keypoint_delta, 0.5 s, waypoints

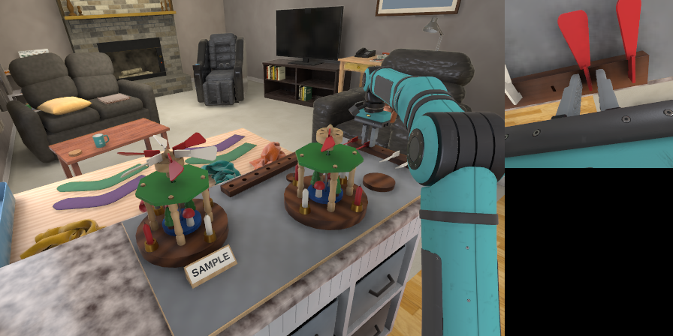R 403 440 962, 0 100 0, -57 0 82, 22. Camera 1350, -3 48 88, 100 5 0

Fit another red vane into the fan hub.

R500497500487501518512500482
